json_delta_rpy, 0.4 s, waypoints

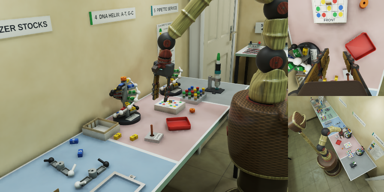R 533 57 140, 13 -4 -99, -94 32 -14, 44. Base. Camera 308 1246 603, 24 -91 -35, -97 -23 -5

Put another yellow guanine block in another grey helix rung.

{"arm": {"position": {"x": 1.0, "y": 3.9, "z": -1.0}, "rotation": {"roll": -0.3, "pitch": 0.1, "yaw": 0.0}}, "base": {"forward": 37.4, "left": 96.1, "turn_left": -0.1}}
